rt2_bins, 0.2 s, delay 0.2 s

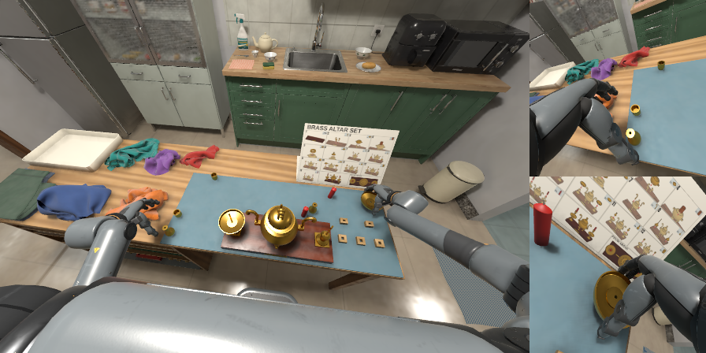R 589 -441 43, 5 0 -100, 100 2 5, 94, tips 17 -15 121, 28 96 124, 6 96 124, -16 90 121. L 352 448 153, 12 -23 -97, -87 -48 0, 96, tips 17 17 119, 30 -110 121, 6 -112 122, -18 -111 119. Base. Camera 125 8 772, 60 7 -80, 11 -99 0

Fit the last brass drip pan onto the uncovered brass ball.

0 110 132 137 126 128 117 43 128 128 128 128 128 128 128 128 128 128 128 128 128 128 128 128 128 128 0 128 128 128 128 128 128 128 128 128 128 128 128 128 128 128
